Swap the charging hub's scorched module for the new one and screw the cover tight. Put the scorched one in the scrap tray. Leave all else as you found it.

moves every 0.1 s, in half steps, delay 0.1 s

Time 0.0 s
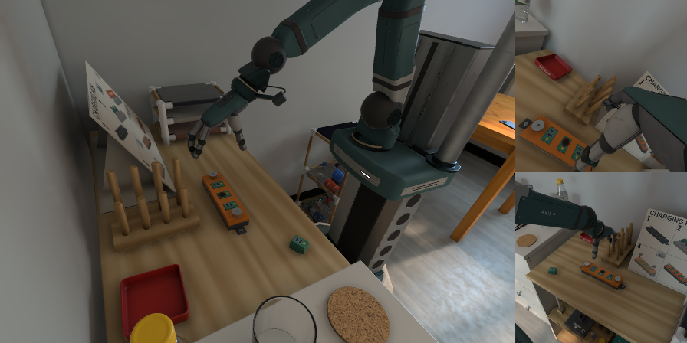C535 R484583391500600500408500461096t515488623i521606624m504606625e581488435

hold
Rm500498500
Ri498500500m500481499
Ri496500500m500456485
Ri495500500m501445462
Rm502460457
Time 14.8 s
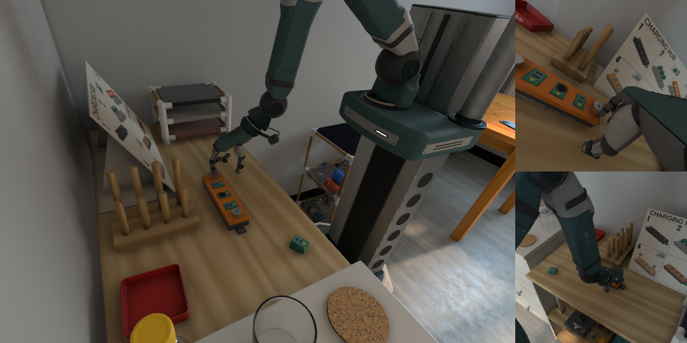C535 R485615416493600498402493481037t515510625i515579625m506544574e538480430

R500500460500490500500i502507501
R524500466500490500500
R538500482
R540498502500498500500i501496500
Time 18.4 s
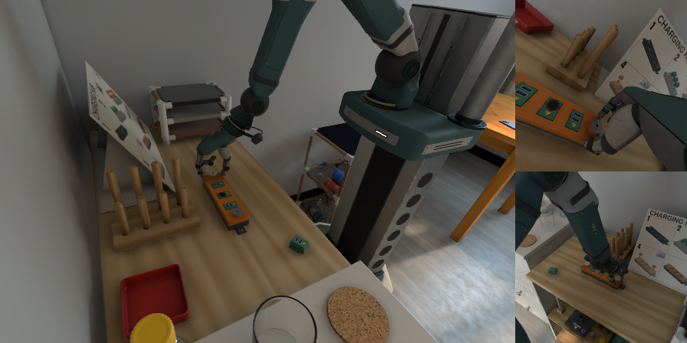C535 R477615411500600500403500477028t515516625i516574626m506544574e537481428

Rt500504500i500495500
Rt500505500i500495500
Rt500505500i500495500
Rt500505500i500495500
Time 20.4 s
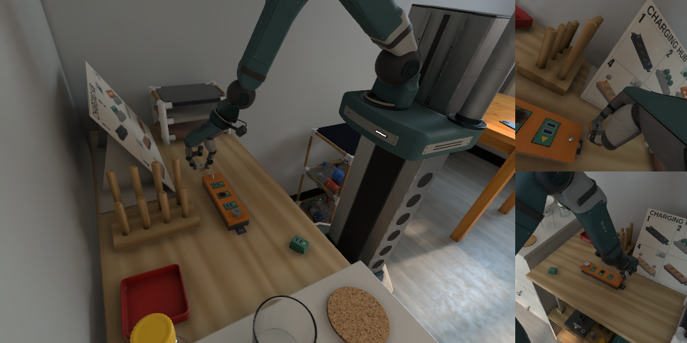C535 R465612416500600500401500483010t516528624i515562626m507544566e536481431

R464550520500504502500t500512497m500500497
R489546507500502502500
R498532504
R502520502
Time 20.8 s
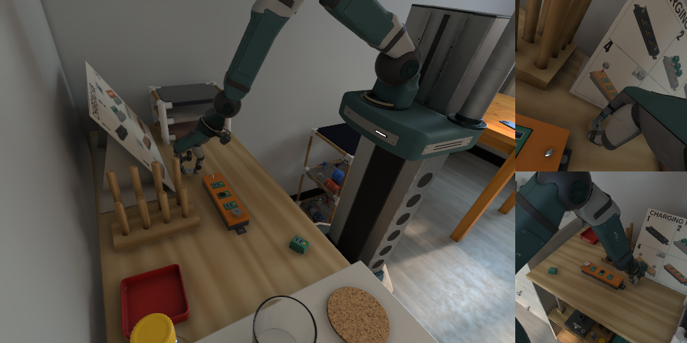C535 R458621419500600500401500486010t516528624i515562626m507544563e529491433

R502514500
R500508500
hold
hold
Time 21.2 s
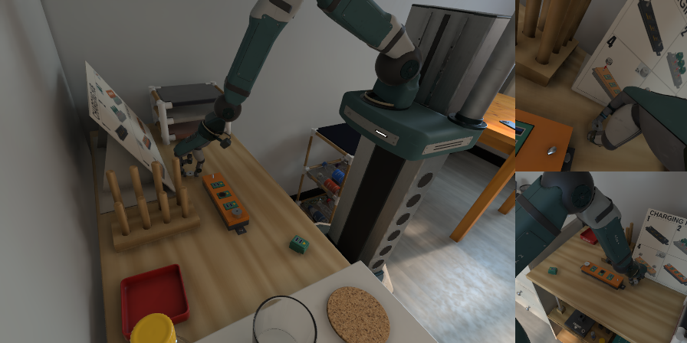C535 R458623419500600500401500486010t516528624i515561625m507544563e527493433

Rt500507498i501493498
Rt500501500i500499500
Rt500498500i500502500
Rt500497500i499505500
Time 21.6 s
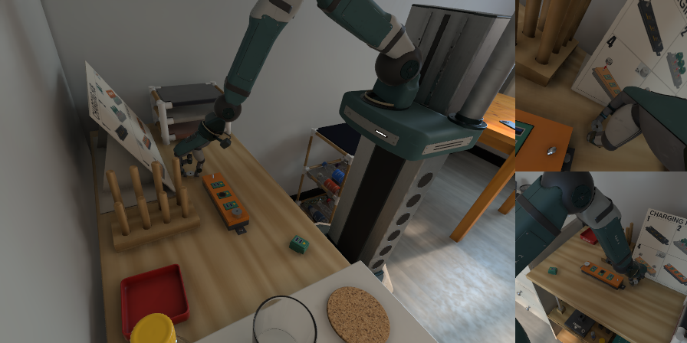C535 R458623419500600500401500486012t516526625i515561625m507544563e527493433

Rt500492500i500513500m500500502
Rt500479499i500526499m500500504
Rt500477499i501528499m500499508
Rt500480498i501522498m500499507
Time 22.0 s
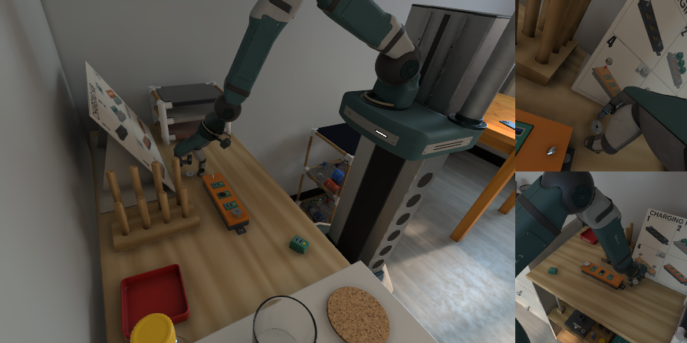C535 R458623419500600500401500486034t516512624i515579625m507544566e527493433

Rt499495500i500512498m500500506
Rt499506501i499500500m500501504
Ri499492502
Rt500508501i499490502
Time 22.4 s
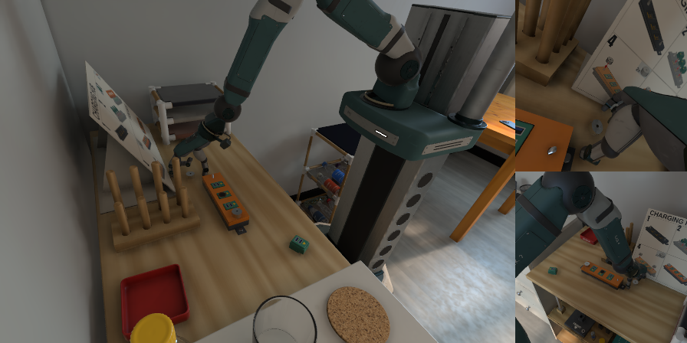C535 R458623419500600500401500486050t515504624i515593624m507544573e527493433

R500500500t500506500i500493501
Rt500501500i500498500
Rt501505500i501494500m500500499
Rt501510500i501488500m500500497
Rt501513499i501485499
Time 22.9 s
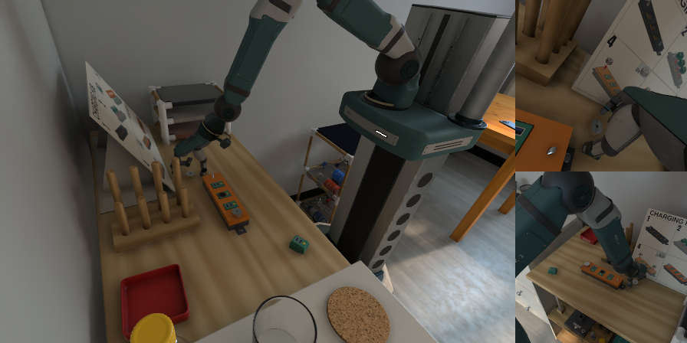C535 R458623419500600500401500486040t515509625i515585625m507544574e527493433

Rt500508499i500493499m500500497
R500500500t500501500i500501500m500500497
R500496500t500496500i500506501m500500497
R500488500t500494501i500506501m500499505
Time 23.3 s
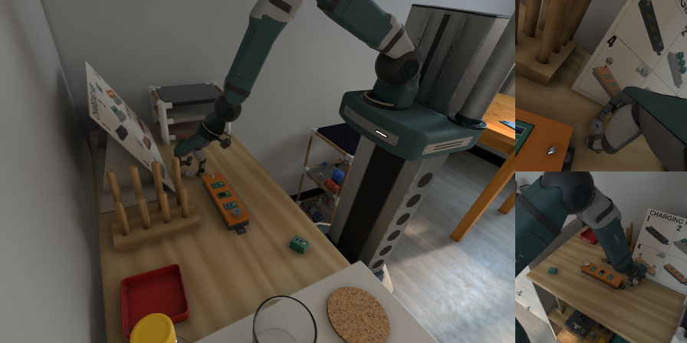C535 R458623419500600500401500486024t515520624i516574625m507544570e527493433

R500478500t500491500i500508500m500500505
R502464498500500502500
R506448497500498504500
R524440482498496516500
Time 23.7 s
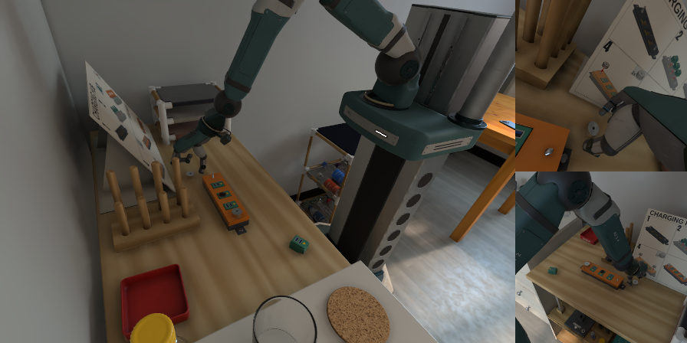C535 R458619419500600500401500486037t515511624i516583625m507544574e529490433

R556446462494490536500
R585460441491486549500
R602472432490482555500
R604484429489480547500
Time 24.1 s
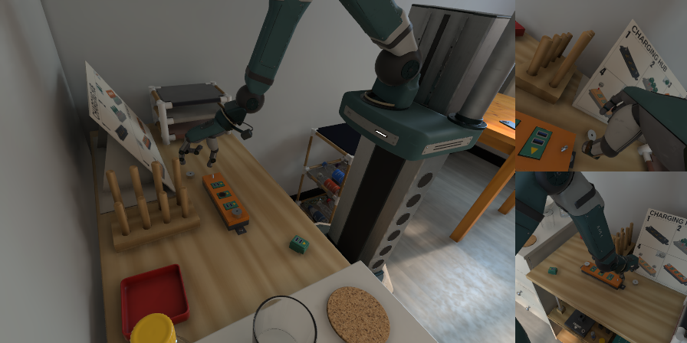C535 R467608413478598496404478481040t515509624i516584625m507544574e537481430

R605494425491478529500
R601504422497476506500
R595514422506474483500
R589520423514474465500
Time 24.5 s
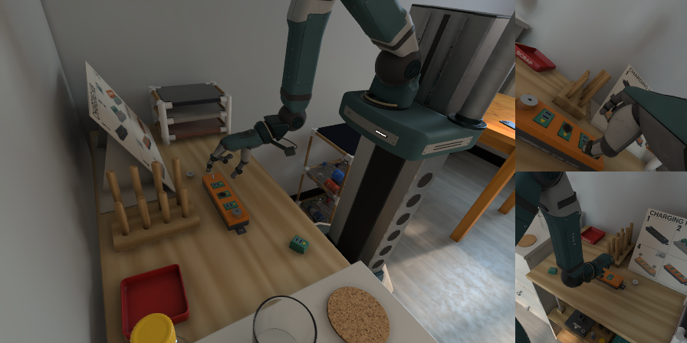C535 R487606398460590486415457469040t515509624i516584625m507544574e538482421

R580520428519476458500
R567516439518480462500
R551514453515484469500
R534514467510490479500
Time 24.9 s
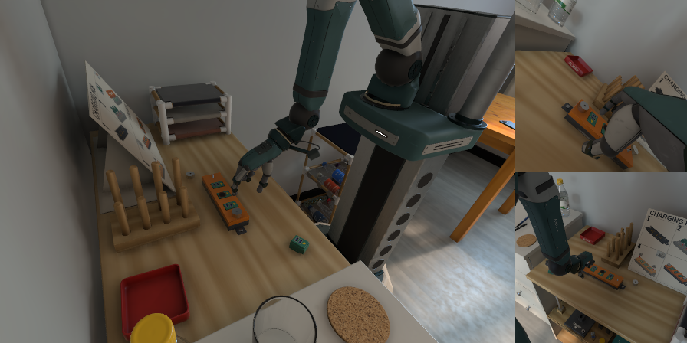C535 R504610386485598492414483452040t515509624i516584625m507544574e548476414

R518520482
R507524493
R502524496
R496518502
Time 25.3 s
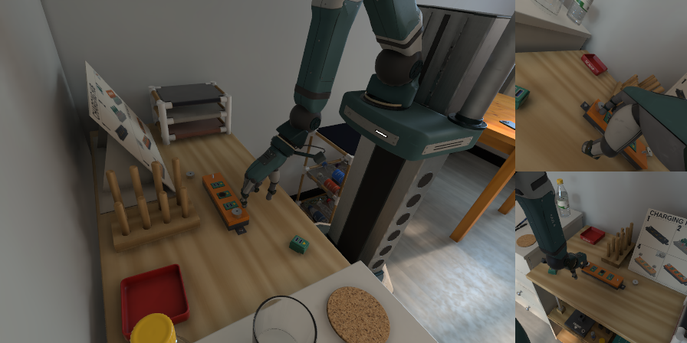C535 R509614382494600496415493447040t515509624i516584625m507544574e548477411

R487510509500504500500
R473502507
R464500498500504500500
R465500486
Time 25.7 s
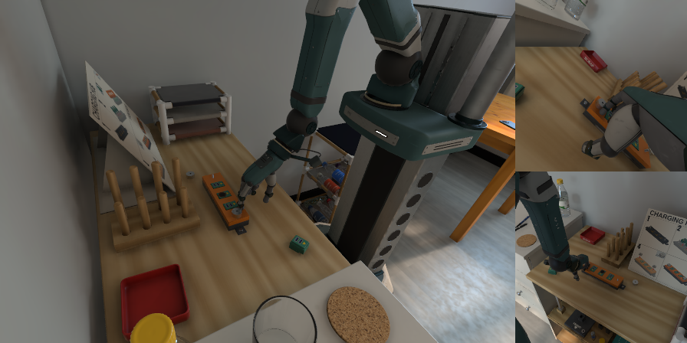C535 R506616383494600496414493449039t515509624i516583625m507544574e546479411

R473500471500498500500i500503500
R483498468500494500500i500505500
R494500477i501506500
Ri502502501
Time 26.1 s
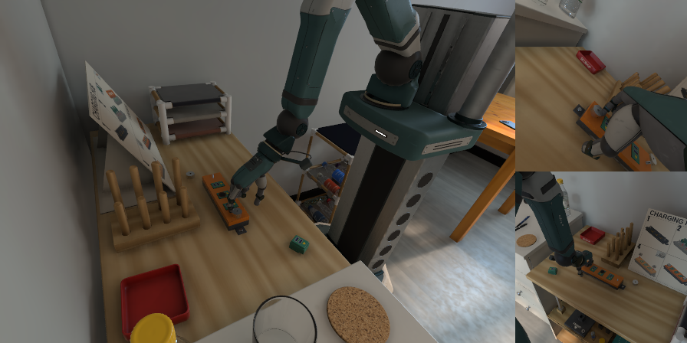C535 R501616379494600496415493448040t516509624i514584625m507544574e545480410

hold
hold
Ri500498500
Ri500497500
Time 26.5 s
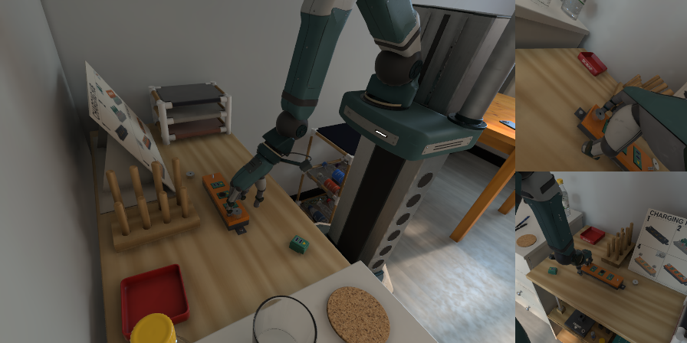C535 R501616377494600496415493448042t516509624i516587626m507544574e545480409

R511500491500496500500i500497500
R524500482500494500500i500496500
R535498490500494500500
R542498506500496500500i501493500
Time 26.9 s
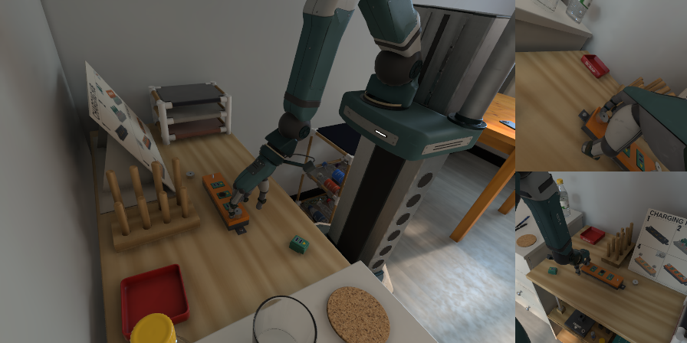C535 R503616375494600496417493445043t516509624i515589625m507544574e546480408

R536500524500500500500i500491500
R524500537500504500500i499489500
R500500538500508500500i498492499
R479500532500510500500i499499500
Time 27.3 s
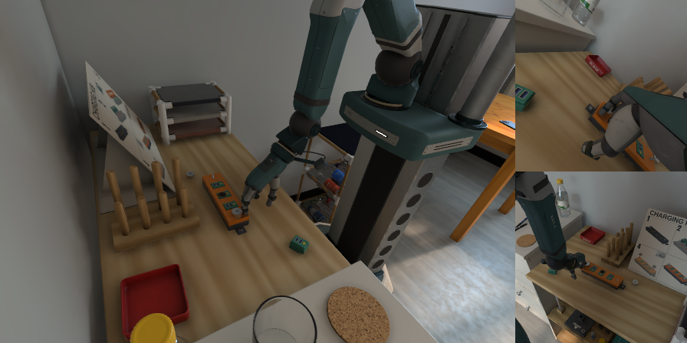C535 R509616380494600496416493446039t516509624i516581625m507544574e547479409

R464500514500508500500i500503500
R460500496i500504500
R468500481i500503500
R479500468500496500500i500505500
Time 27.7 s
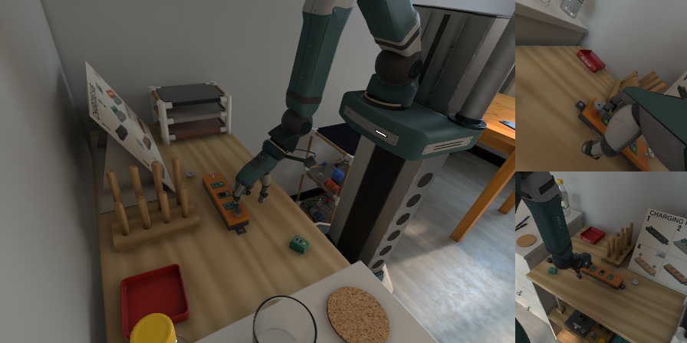C535 R503616382494600496414493449038t515509624i515580625m507544574e545479411

R500500464500492500500
R522500466502490500500i502504500
R538500484500492500500i503500501
R544500503500494500500i503496501
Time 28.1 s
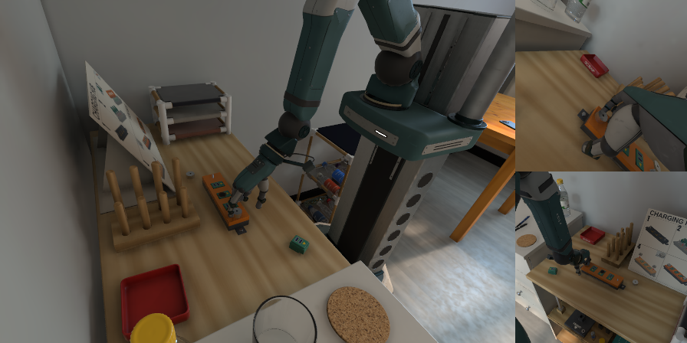C535 R503616376494600496416493445043t516509624i514591625m507544574e546480409

R536500520500500500500i502492501
R524500535500504498500i500489501
R502500538500508498500i499488500
R480500534500510500500i498492500
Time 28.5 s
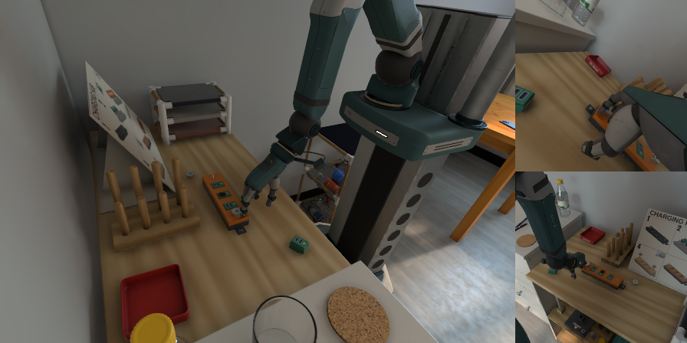C535 R509616379494600496416493446041t516509624i518585626m507544574e547479409

R464500516500508500500i498499500
R462500496i498503500
R468500479500498500500
R477500467500496500500i499508500
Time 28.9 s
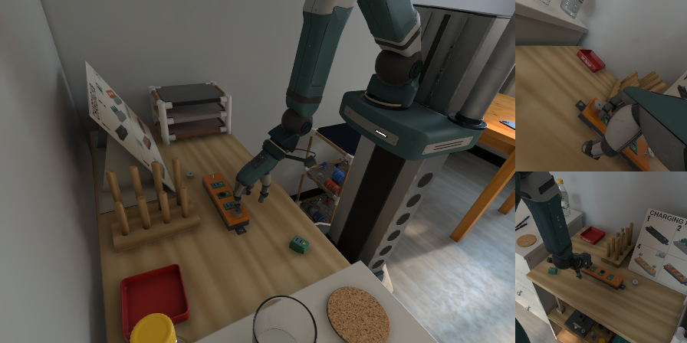C535 R503616382494600496414493450037t515509624i515578626m507544574e546479411

R498500462500492500500i500509500
R522500466500490500500i502506499
R538500484500492500500i503502500
R544500503500494500500i503497500
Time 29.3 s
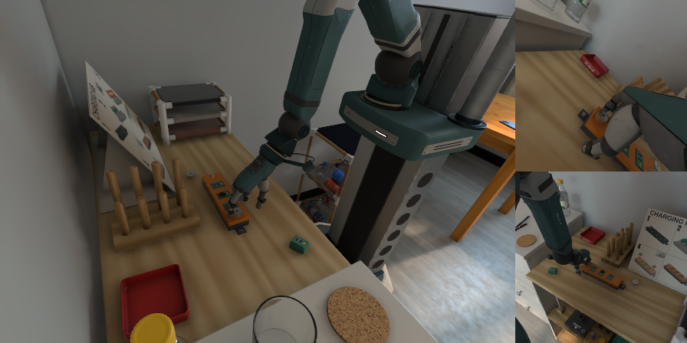C535 R503616376494600496416493446043t516509624i514591625m507544574e546480409

R538498520500498500500i502493501
R525500533500504500500i500489501
R502500538500508500500i499488501
R480500534500510498500i496491500
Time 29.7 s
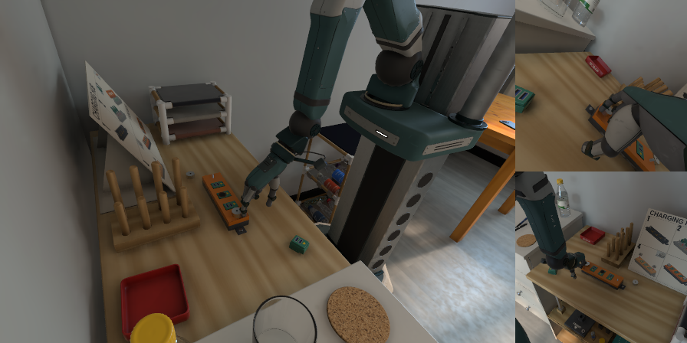C535 R509616379494600496416493446041t516509624i519586626m507544574e548479409

R464500516500508500500i498498500
R460500498500504500500i498502500
R468500481500500500500
R479500468500496500500i500507500
